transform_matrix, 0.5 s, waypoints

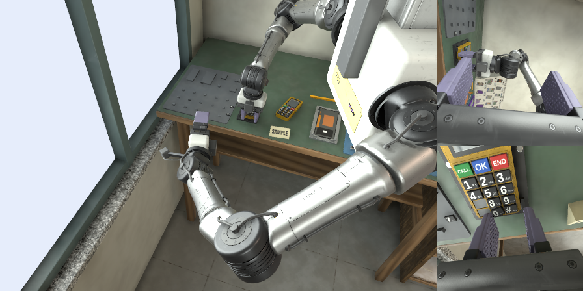R 269 -294 896, 0 0 -100, -93 37 0, 37. L 445 -81 1045, -12 -99 0, 0 0 100, 94. Base. Camera 433 661 1787, -3 -67 -74, -100 4 1
right matrix: -0.367 -0.930 0.001 0.269 -0.930 0.367 -0.003 -0.294 0.002 -0.002 -1.000 0.896; gripper: 0.037
left matrix: 0.992 -0.003 -0.123 0.445 -0.123 -0.002 -0.992 -0.081 0.003 1.000 -0.002 1.045; gripper: 0.094
base: 0.000 0.000 0.000

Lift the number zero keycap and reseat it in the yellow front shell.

right matrix: -0.368 -0.930 -0.001 0.271 -0.930 0.368 -0.002 -0.294 0.002 0.000 -1.000 0.898
